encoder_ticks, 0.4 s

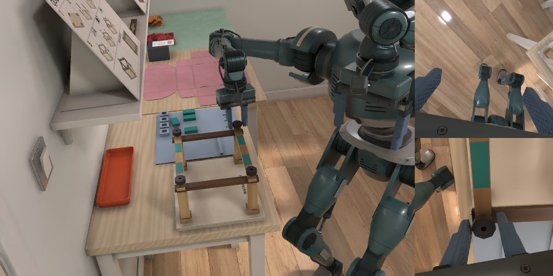R joints 90 72 -77 130 99 -100 -6, 334 -273 162, 0 0 -100, 91 -42 0, 35. L joints 144 33 -119 79 -48 103 -141, 450 214 398, 0 0 -100, 0 -100 0, 110. Torso joints 335. Base. Camera 1086 547 840, -51 -66 -55, -76 65 -8
3071,2863,1177,3529,3171,911,1982,35,3688,2425,694,2943,1498,3225,443,110,335,0,0,2048

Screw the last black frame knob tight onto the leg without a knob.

3077,2860,1173,3526,3176,908,1399,35,3689,2423,694,2940,1498,3228,442,110,334,0,0,2048
